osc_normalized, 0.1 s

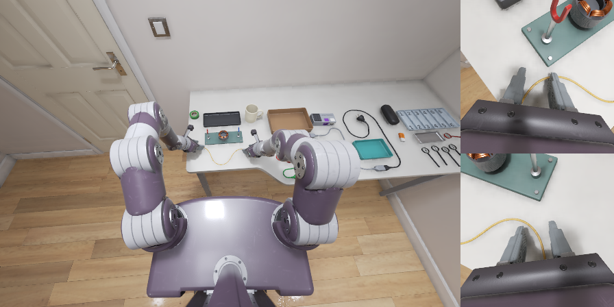R 498 -107 18, 47 33 -82, 58 -81 0, 40. L 528 177 19, 43 -39 -82, -66 -75 1, 40. Camera 8 0 856, 48 -1 -88, -1 -100 0

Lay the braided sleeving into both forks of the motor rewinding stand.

[0.000, 0.000, 0.000, 0.000, 0.000, 0.000, 0.15, 0.000, 0.000, 0.000, 0.000, 0.000, 0.000, 0.15]
